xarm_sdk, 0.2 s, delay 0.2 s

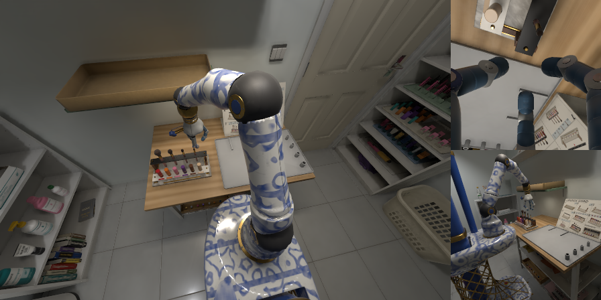R 498 177 210, 6 -3 -100, 98 -17 6, 38, tips 0 -28 146, 23 13 146, -23 13 146. Base. Head -11 54. Camera 12 137 771, 58 -12 -80, -20 -98 0
arm.set_servo_cartesian([498.1, 176.9, 209.8, 176.5, 1.3, 79.9])
arm.set_gripper_position(225)
arm.move_thumb(0.0, -27.7, 146.1)
arm.move_index(22.7, 13.1, 146.3)
arm.move_middle(-22.9, 13.3, 146.3)
base.move(0.0, 0.0, 0.0)
head.move(-11.4, 53.5)

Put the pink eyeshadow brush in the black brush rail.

arm.set_servo_cartesian([462.9, 92.3, 237.7, 178.5, 0.5, 80.0])
arm.set_gripper_position(416)
arm.move_thumb(0.0, -42.7, 146.1)
arm.move_index(37.7, 21.1, 146.3)
arm.move_middle(-36.9, 21.3, 146.3)
base.move(0.0, 0.1, 0.0)
head.move(-11.3, 53.5)
